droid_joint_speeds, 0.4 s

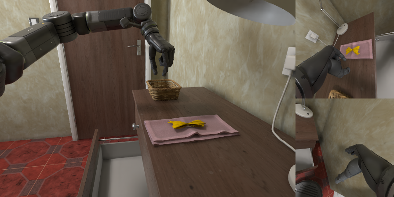R joints 155 9 -83 98 -74 97 -89, 363 65 1114, 0 0 -100, 100 0 0, 96, tips 15 -12 123, 21 106 124, 4 106 125, -13 107 122, -28 104 102. L joints 61 124 -53 76 140 -72 -53, 277 679 973, 0 0 -100, -98 18 0, 14, tips 15 -26 124, 15 -68 125, 6 -44 74, -10 -41 66, -21 -39 60. Torso joints 145. Camera 619 141 1088, -56 76 -32, 81 59 -1

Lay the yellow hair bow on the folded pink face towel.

done
